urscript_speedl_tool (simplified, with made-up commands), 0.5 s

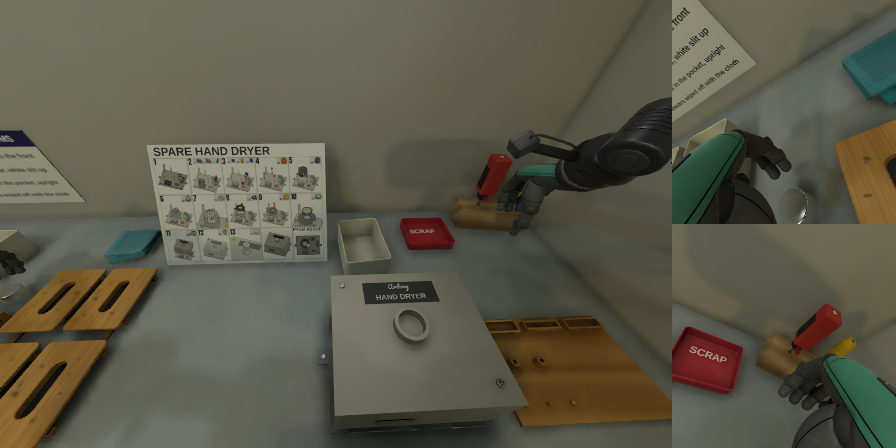R 346 282 344, 0 100 1, 28 0 96, 58, tips 14 10 125, 21 83 126, 4 84 126, -12 84 121, -27 86 109. L -728 423 280, 0 100 0, 30 0 -95, 58, tips 15 -10 125, 23 -83 126, 6 -83 125, -10 -41 66, -22 -39 60. Base. Camera 478, 0 66 75, 100 0 0

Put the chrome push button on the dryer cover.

right: speedl(in_tool([0.000, 0.000, 0.002, 0.00, 0.00, 0.00]), a=5)
right: rq_move(100)
right: set_thumb([0.000, 0.000, 0.000])
right: set_index([0.000, 0.000, 0.000])
right: set_middle([0.000, 0.000, 0.000])
right: set_ring([0.000, 0.000, 0.000])
right: set_little([0.000, 0.000, 0.000])
left: speedl(in_tool([-0.010, -0.002, 0.021, 0.00, 0.00, -0.02]), a=5)
left: rq_move(125)
left: set_thumb([0.000, -0.010, 0.000])
left: set_index([0.000, 0.010, 0.000])
left: set_middle([0.000, 0.010, 0.000])
left: set_ring([0.000, 0.000, 0.000])
left: set_little([0.000, 0.000, 0.000])
set_base([0.000, 0.000, 0.000])
